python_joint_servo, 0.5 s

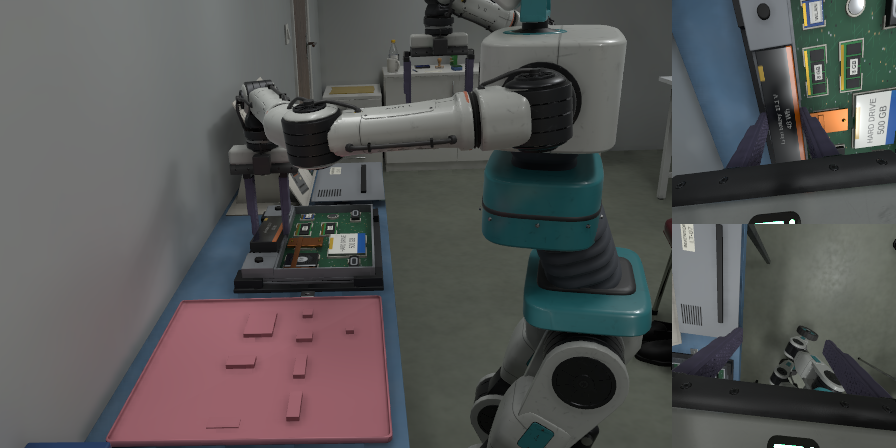R joints 140 86 -110 124 -69 112 -65, 299 -379 218, 0 0 -100, -96 -29 0, 128. L joints 84 15 -83 68 83 -93 -20, 547 71 53, -1 0 -100, -96 -28 1, 50. Torso joints 353. Base. Camera 19 1152 503, 32 -88 -35, -94 -32 -4
right.servo_j([2.452, 1.493, -1.925, 2.165, -1.204, 1.962, -1.129])
right.gripper.move(0.128)
left.servo_j([1.467, 0.255, -1.449, 1.194, 1.448, -1.623, -0.357])
left.gripper.move(0.050)
torso.move(0.353)
base.move(0.000, 0.000, 0.000)

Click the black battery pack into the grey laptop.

right.servo_j([2.450, 1.488, -1.927, 2.160, -1.205, 1.959, -1.130])
left.servo_j([1.451, 0.257, -1.451, 1.186, 1.441, -1.606, -0.369])
left.gripper.move(0.036)
